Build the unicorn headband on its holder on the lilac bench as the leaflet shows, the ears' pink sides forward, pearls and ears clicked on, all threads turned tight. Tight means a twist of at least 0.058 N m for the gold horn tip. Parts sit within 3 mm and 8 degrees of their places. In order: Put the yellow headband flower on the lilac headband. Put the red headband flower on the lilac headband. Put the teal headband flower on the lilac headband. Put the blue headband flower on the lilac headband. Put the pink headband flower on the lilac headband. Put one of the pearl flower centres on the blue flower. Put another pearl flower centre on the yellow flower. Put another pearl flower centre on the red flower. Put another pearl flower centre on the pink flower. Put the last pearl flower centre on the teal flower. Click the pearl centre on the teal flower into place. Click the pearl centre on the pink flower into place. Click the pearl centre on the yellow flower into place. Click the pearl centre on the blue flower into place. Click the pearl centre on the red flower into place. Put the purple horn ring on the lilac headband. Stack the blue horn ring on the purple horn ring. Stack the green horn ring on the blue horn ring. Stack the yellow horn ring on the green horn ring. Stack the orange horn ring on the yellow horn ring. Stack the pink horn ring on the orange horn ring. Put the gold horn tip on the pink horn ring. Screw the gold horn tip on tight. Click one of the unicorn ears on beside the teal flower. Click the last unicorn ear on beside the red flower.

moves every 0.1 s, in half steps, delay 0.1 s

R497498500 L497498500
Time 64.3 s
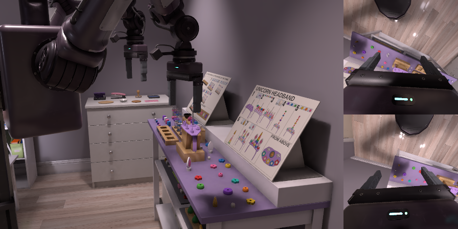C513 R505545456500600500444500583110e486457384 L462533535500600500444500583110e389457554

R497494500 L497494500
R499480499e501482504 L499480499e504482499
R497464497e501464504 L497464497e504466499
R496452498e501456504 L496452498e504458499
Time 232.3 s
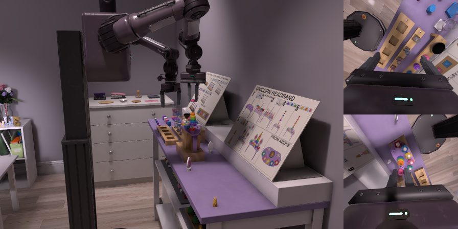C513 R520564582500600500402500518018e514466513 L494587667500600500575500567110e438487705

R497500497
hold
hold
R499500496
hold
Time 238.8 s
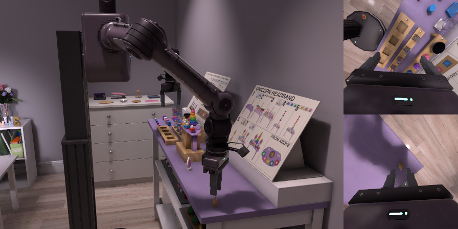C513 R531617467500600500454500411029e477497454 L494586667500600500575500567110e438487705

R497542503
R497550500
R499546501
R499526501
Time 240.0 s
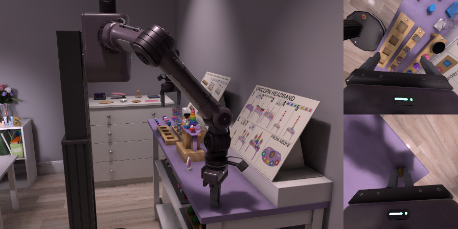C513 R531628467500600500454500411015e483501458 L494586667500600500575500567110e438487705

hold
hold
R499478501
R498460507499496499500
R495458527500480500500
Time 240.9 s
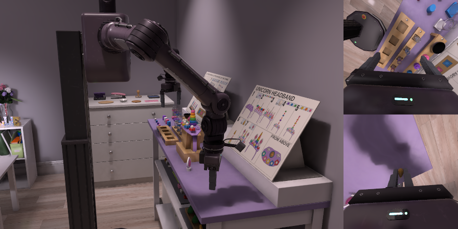C513 R530617479500600500482500402015e479497455 L494586667500600500575500567110e438487705

R489458580500438500500
R491458579500440500500
R489458577500440500500
R489460577501440501500
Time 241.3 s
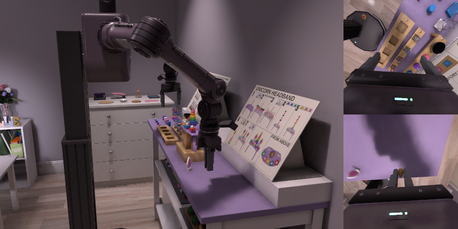C513 R529607496501600500529500404015e481496456 L494586667500600500575500567110e438487705

R491458579500440500500
R491458579500440500500
R489458577500442500500
R489458577499442501500e548480540
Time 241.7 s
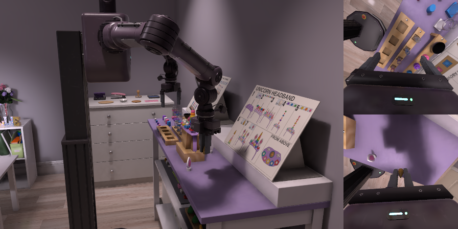C513 R527598514501600500569500428015e488494460 L494586667500600500575500567110e438487705

R489458577499440501500e552478545
R489460577501440501500e547482546
R489460577501440501500e545478546
R491458579500440500500
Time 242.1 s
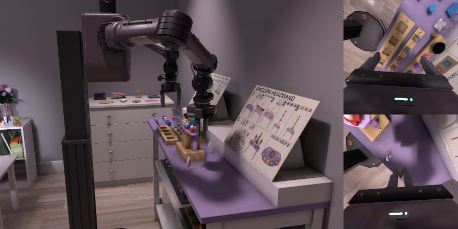C513 R525589531500600500594500467015e497490468 L494586667500600500575500567110e438487705

R491458579500440500500
R489458577500440500500
R489458577501440501500
R491458576501440501500e532470565
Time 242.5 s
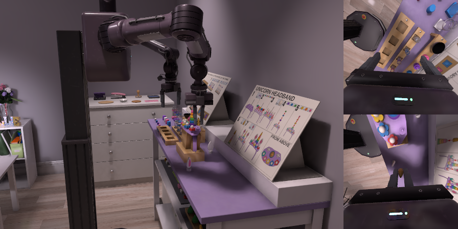C513 R524580549500600499599500513015e507484481 L494586667500600500575500567110e438486705

R491458576501442499500e526450573
R491460576501442499500e521448576
R490460575500440500500
R490460575500442500500
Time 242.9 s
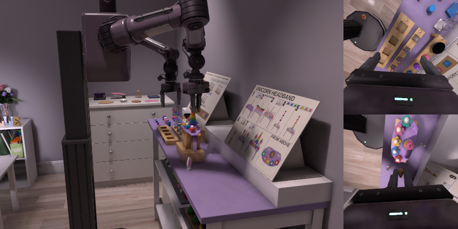C513 R522571566500600500583500556015e513475496 L494586667500600500575500567110e438487705

R491462568500448500500
R493470552501458501500
R494480532501470501500
R497490514501478499500
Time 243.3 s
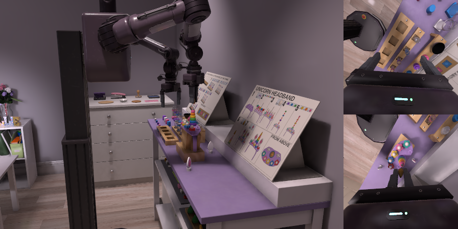C513 R521564580499600500557500582015e515469510 L494586668500600500575500567110e438487705

R499496501501484499500
R499498496500492500500
R499498496500498500500
R499500499
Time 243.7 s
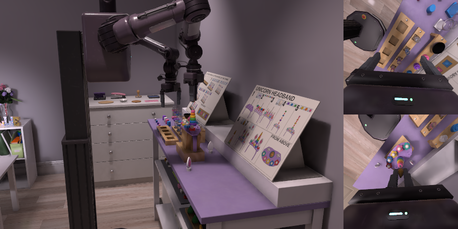C513 R521563581500600500549500587015e515468512 L494586667500600500575500567110e438487705

hold
hold
hold
R497500494
R498500491
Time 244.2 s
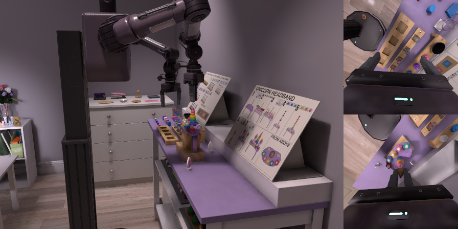C513 R521563581500600500549500587015e515468512 L494586668500600500575500567110e438487705

hold
hold
hold
R497516500
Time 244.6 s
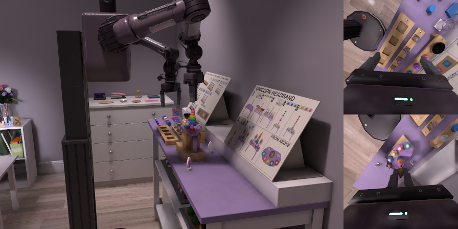C513 R521563581500600500549500587015e515468511 L494586667500600500575500567110e438487705

R497530500
R499528499
R499520499
R497516497
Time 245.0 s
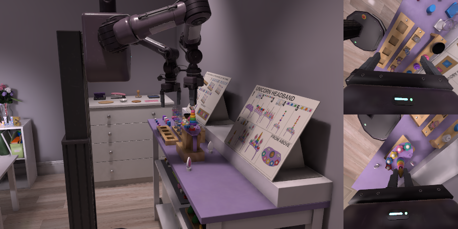C513 R521568581500600500549500587015e516471513 L494586668500600500575500567110e438487705

R497514497
R497510497
R497506497
hold
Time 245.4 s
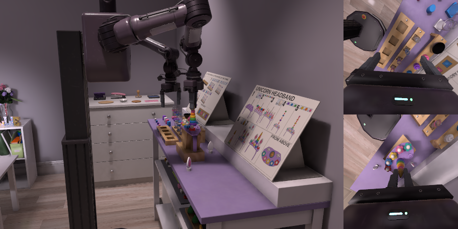C513 R521572581500600500549500587015e517473513 L494586667500600500575500567110e438487705

hold
R499500499500544500500
R499500499500586500500
R499500499501600499500e503514497
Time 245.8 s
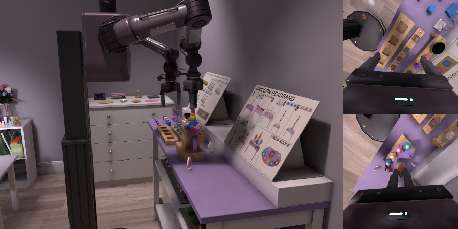C513 R521572581500600500560500580015e517474513 L494586667500600500575500567110e438487705

R499500499501602499500e500498503
R499500499501604499500
R499500499500602500500e501502501
R500500497500602500500e500494503
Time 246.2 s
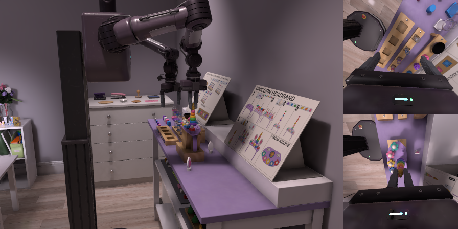C513 R520572581500600500599500515015e517475513 L494586667500600500575500567110e438486705

R499500496501602499500
R497500497501602499500e498498504
R499500499500602500500
R500500497500604500500e501504501
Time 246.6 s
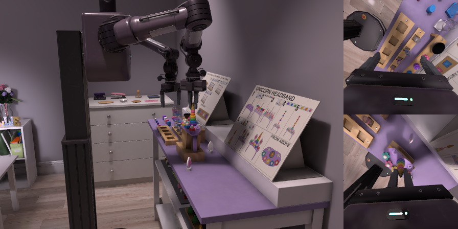C513 R520572581500600500581500441015e517475513 L494587667500600500575500567110e438486705

R499500496500604500500e500496503
R497500497500602500500
R497500497500602500500e500500506
R499500499500602500500e500496506
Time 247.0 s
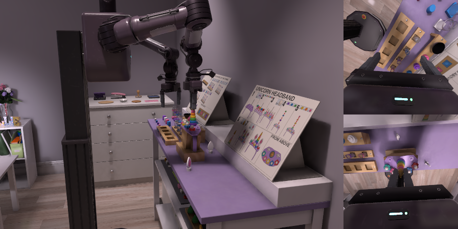C513 R521572581500600500524500403015e517475512 L494586668500600500575500567110e438486705

R499500499500602500500
R499500499500602500500e501502501
R499500499500602500500e500496506
R497500497500602500500e500500503
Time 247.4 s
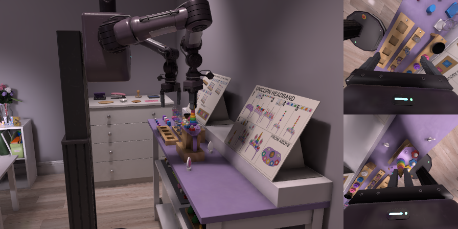C513 R521572581500600500441500420015e517475513 L494586667500600500575500567110e438486705

R497500497500602500500e500498503
R497500497500602500500
R497500497500604500500e501504501
R499500496500602500500e500498503
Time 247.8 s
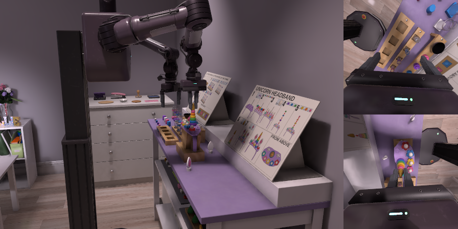C513 R520572581500600500401500485015e517475512 L494586668500600500575500567110e438486705

R497500497500602500500e501504501
R499500499500602500500e500498503
R499500499500602500500e500498503
R499500499500602500500
